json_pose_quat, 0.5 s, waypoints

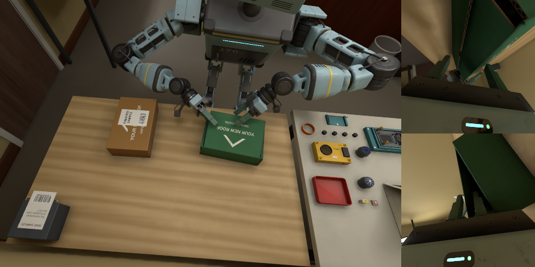R 520 -71 104, 60 77 -20, -33 1 -94, 24. L 475 19 106, 35 -61 -71, 89 -1 46, 80. Base. Camera 954 -96 805, -48 -3 -88, -15 99 5
{"right": {"position": [0.520, -0.071, 0.104], "rotation": [0.618, -0.694, 0.347, -0.124], "gripper": 0.024}, "left": {"position": [0.475, 0.019, 0.106], "rotation": [0.376, 0.709, 0.593, -0.065], "gripper": 0.080}, "base": [0.000, 0.000, 0.000]}

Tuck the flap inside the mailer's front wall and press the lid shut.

{"right": {"position": [0.514, -0.114, 0.115], "rotation": [0.592, -0.704, 0.384, -0.076], "gripper": 0.034}, "left": {"position": [0.472, 0.020, 0.104], "rotation": [0.373, 0.710, 0.594, -0.067], "gripper": 0.079}}
